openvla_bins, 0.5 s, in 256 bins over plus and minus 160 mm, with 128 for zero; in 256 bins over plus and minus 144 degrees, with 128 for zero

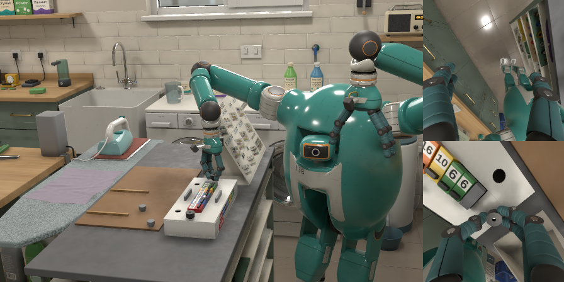R 7 122 1852, 5 95 30, -57 -22 80, 16, tips 0 -18 145, 12 14 145, -12 17 146. L 357 9 1255, 4 95 30, -72 -18 66, 126, tips 0 75 145, 12 -74 147, -12 -74 147. Base. Camera 1647, -5 -95 -30

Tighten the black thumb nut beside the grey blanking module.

128 128 128 128 135 130 4 128 128 128 128 128 128 128 128 128 128 128 128 128 128 128 255 128 128 128 128 128 128 128 128 128 128 128 128
